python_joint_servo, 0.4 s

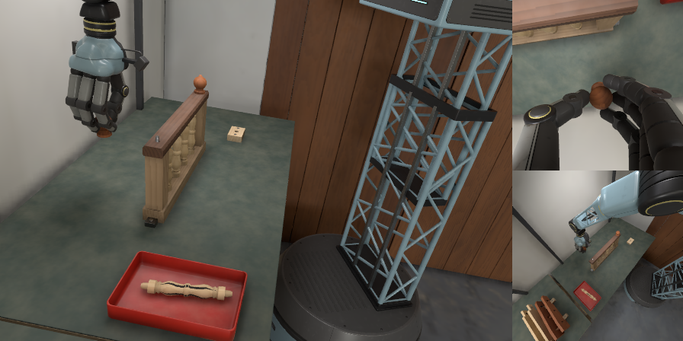R joints -27 72 -33 76 47 45 -78, 847 105 215, 1 0 -100, 54 84 0, 33, tips 0 -24 175, 30 16 176, 0 33 179, -30 16 176. Torso joints 809. Camera 772 954 571, -28 -83 -49, -96 25 13
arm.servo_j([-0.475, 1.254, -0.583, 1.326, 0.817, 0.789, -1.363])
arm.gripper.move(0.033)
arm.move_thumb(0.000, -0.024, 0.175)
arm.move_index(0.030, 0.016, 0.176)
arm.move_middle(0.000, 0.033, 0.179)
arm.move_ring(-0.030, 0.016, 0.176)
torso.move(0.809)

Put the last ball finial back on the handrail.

arm.servo_j([-0.467, 1.106, -0.520, 1.406, 0.659, 0.798, -1.868])
arm.gripper.move(0.018)
arm.move_thumb(0.000, -0.013, 0.172)
arm.move_middle(0.000, 0.014, 0.174)
torso.move(0.808)
